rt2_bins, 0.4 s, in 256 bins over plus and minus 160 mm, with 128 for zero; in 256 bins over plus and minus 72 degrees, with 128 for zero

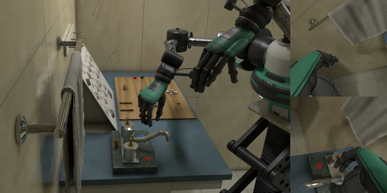R 552 -97 150, 0 -1 -100, 92 39 -1, 33, tips 15 23 124, 24 72 125, 6 71 126, -10 40 66, -21 39 60. L 561 206 402, 0 0 -100, -100 0 0, 96, tips 15 12 123, 21 -106 124, 4 -106 125, -13 -107 122, -28 -104 102. Base. Camera 1053 780 669, -43 -81 -39, -89 45 5

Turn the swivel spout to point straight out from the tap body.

0 108 141 127 128 128 174 166 128 128 128 128 128 128 128 128 128 128 128 128 128 128 128 128 128 128 128 128 128 0 128 128 128 128 128 128 128 128 128 128 128 128 128 128 128 128 128 128
